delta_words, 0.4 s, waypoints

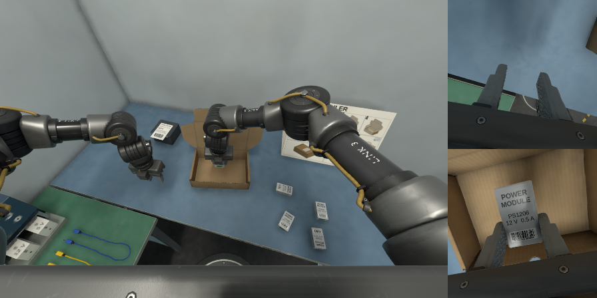R -18 628 421, 1 98 22, 100 0 -4, 41. L -282 628 335, 0 100 3, 99 0 -14, 40. Base. Head 0 52. Camera 751, 0 79 62, 100 0 0

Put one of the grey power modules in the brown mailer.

R right 1 down 39 away 24 close 6 L right 0 B500500500
